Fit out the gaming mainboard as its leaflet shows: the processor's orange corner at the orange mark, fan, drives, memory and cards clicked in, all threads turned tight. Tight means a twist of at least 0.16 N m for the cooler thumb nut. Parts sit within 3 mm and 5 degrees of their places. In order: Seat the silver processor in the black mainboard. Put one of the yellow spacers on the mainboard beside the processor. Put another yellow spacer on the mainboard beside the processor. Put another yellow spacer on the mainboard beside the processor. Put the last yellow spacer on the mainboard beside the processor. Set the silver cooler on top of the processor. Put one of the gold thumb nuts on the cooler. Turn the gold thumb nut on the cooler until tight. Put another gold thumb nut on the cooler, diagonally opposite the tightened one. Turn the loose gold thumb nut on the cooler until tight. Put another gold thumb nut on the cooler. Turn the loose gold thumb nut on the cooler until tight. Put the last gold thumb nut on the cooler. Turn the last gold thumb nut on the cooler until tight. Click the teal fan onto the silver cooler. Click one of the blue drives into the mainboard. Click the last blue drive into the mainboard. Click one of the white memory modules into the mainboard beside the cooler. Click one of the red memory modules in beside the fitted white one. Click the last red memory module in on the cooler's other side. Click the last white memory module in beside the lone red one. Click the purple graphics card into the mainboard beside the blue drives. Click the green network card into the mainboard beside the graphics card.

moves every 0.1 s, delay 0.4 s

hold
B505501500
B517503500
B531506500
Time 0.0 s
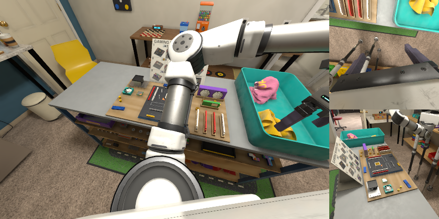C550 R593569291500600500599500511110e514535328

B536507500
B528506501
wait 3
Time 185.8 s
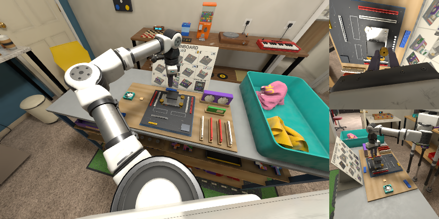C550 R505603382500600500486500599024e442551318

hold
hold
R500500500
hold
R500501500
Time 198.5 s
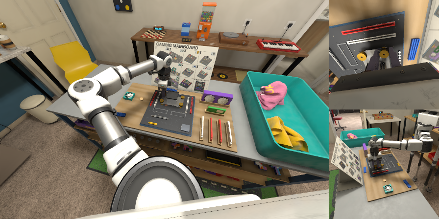C550 R498625384500600500519500598028e437562317

hold
hold
R500500501501500500494
hold
hold
R500500500500522500500
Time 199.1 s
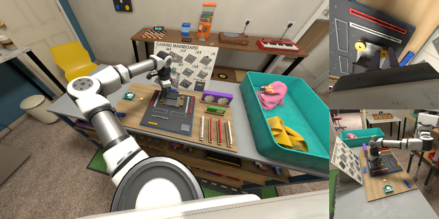C550 R498625384500600500470500595024e437561317

R500500500500543500500
R500500500500554500500
R500500500500555500500
R500500500500555500500
R500500500500555500500
R500500500500555500500
R500500500500552500510
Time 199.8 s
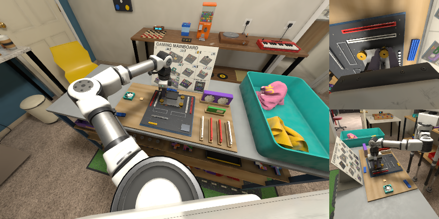C550 R498625384499600500516500599023e437562317

R500500500500534500505
R500500499500511500500
R500500499500481500500
R500500500500459500500
R500500500500447500500
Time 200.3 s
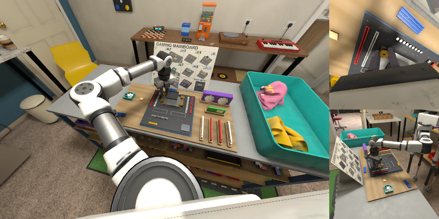C550 R498625384500600500592500538023e437565318

R500500500500445500500
R500500500500445500500
R500500500500445500500e500497499
R500500500500445500500
R500500500500448500490
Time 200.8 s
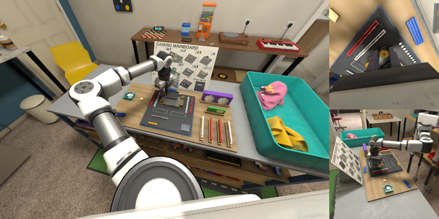C550 R498625384499600500569500572028e437564318

R500500500501466500500
R500500500501490500500
R500500500500519500500
R500500500499541500500
R500500500500553500500
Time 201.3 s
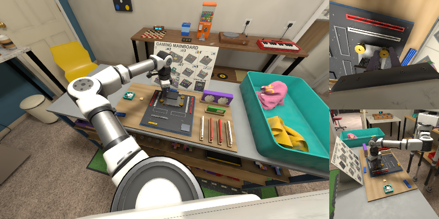C550 R498625384499600500475500597028e438561317

R500500500500555500494
R500499500500555500500
R500499500499555500500
R500499500499555500500
R500499500500552500510
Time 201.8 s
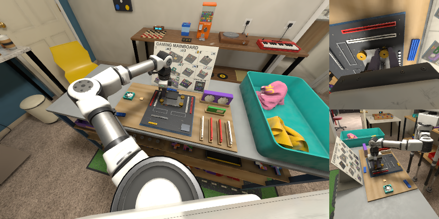C550 R498625384499600500526500597024e437562317

R500499500500534500505
R499499500500511500500
R499499500500481500500
R500500500500459500500
R500501500500447500500
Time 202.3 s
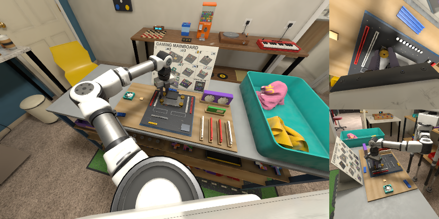C550 R498625384500600500593500538024e437565318

R500500500500445500500
R500500499500445500500
R500500499500445500500
R500500500500445500500
R500500500500448500490e501496500
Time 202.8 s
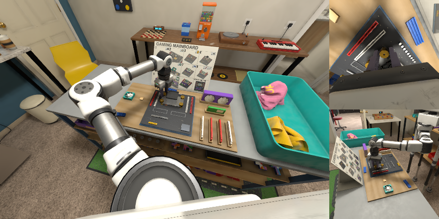C550 R498625384500600500562500578029e437564317

R500500500500466500500
R500500500500489500500
R500500500500519500500
R500500500500541500500
R500500500500553500500
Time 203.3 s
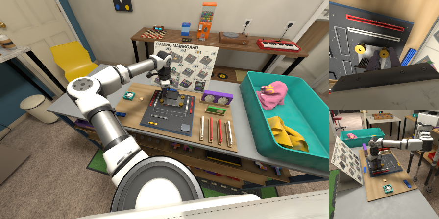C550 R498625384499600500482500598029e437561317

R500500500500555500500
R500500500500555500494
R500500500500555500500
R500500500500555500500
R500500500499552500510
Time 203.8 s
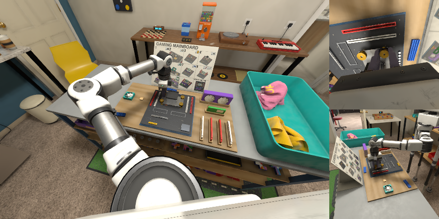C550 R498625384499600500516500599024e437562317

R500500499499534500505
R500500499500511500500
R500500500500481500500
R500500500500459500500
R500500500500447500500
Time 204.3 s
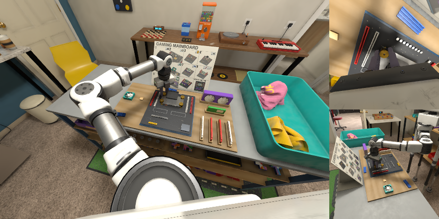C550 R498625384499600500592501538024e437565318

R500500500500445500500
R500499500500445500500
R500499500500445500500
R500500500501445500500
R500500500501448500489e500499500
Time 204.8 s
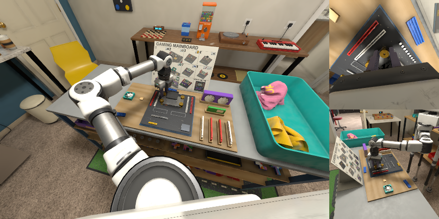C550 R498625384499600500570501572029e437564318

R500500500500466500500
hold
R500501500500498500500
hold
R500501500500500500493
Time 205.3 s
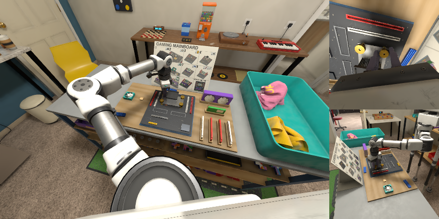C550 R498625384499600500475500597029e437561317

R500501500500500500504
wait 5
R500500501500521500500
R500500501500543500500
R500500500500555500500
R500500500500555500500
R500500500500555500500
R500500500500555500500
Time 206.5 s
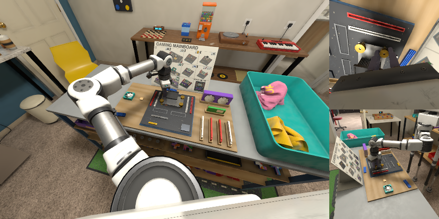C550 R498625384499600500488500599024e437562317

R500500500500555500500
R500500500500552500510
R500500500500534500504
R500500500500511500500
R499500500500481500500
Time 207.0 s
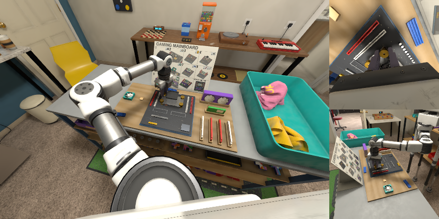C550 R498625384500600500574500567024e437565318

R500500500500459500500
R500500500500447500500
R500500500500445500500
R500500500500445500500
R500500500500445500500
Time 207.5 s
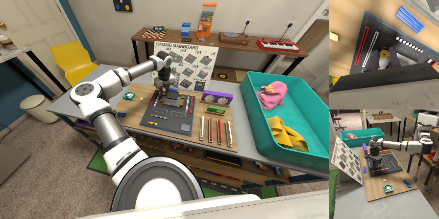C550 R498625384500600500587500550028e437566318

R500500500500445500500
R500500500500448500490
R500500500500466500500
R500500500500489500500
R500500500500519500500
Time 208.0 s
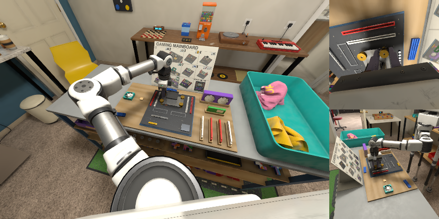C550 R498625384499600500520500598028e437563318

R500500501501541500500
R500500500500553500500
R500500500500555500493
R500500500500555500504
R500500500500555500500
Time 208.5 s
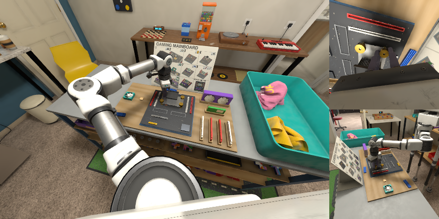C550 R498625384499600499488501599024e438561318

R500500500500556500500
R500500500500552500510
R500500500500534500505
R500500500499510500500
R500500500500481500500
